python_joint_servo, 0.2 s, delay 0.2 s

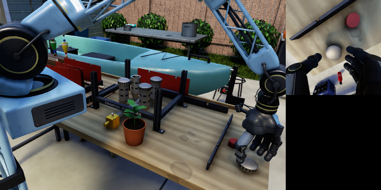R joints 22 56 -31 94 39 42 -52, 577 -496 67, 0 0 -100, 94 -35 0, 74, tips 0 -49 176, 30 48 178, 0 48 178, -30 47 178. Torso joints 670. Base. Camera -96 -614 544, 65 63 -42, 71 -71 3
arm.servo_j([0.389, 0.974, -0.544, 1.635, 0.689, 0.733, -0.905])
arm.gripper.move(0.074)
arm.move_thumb(0.000, -0.049, 0.176)
arm.move_index(0.030, 0.048, 0.178)
arm.move_middle(0.000, 0.048, 0.178)
arm.move_ring(-0.030, 0.047, 0.178)
torso.move(0.670)
base.move(0.000, 0.000, 0.000)

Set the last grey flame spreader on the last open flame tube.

arm.servo_j([0.392, 0.988, -0.540, 1.633, 0.701, 0.722, -0.913])
arm.move_thumb(0.000, -0.050, 0.176)
arm.move_ring(-0.030, 0.047, 0.179)
